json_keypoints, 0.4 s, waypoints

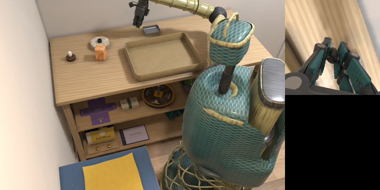R 621 -633 107, 25 -4 -97, -18 -98 -1, 17. Base. Camera 168 898 1201, 18 -64 -75, -97 -26 0
{"arm": {"points": [590.9, -628.4, 222.8, 624.7, -614.7, 107.0, 617.9, -651.6, 106.7]}, "base": [0.0, 0.0, 0.000]}

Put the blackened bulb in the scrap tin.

{"arm": {"points": [482.1, -694.8, 195.3, 529.1, -690.2, 83.8, 520.4, -721.9, 83.6]}, "base": [0.2, 0.0, 0.000]}
